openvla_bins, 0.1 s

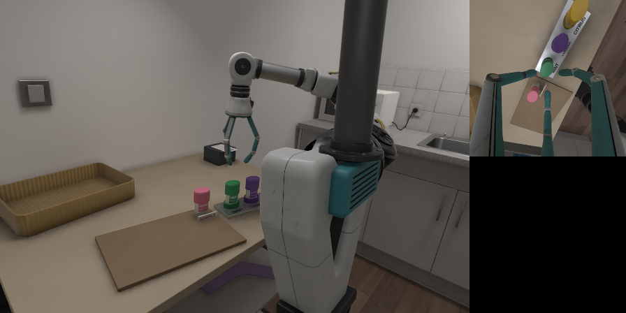R 2 7 950, -6 94 32, 53 31 -79, 55, tips 0 -34 199, 29 17 200, -29 17 199. Camera 497, 6 -95 -32

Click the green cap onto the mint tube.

done
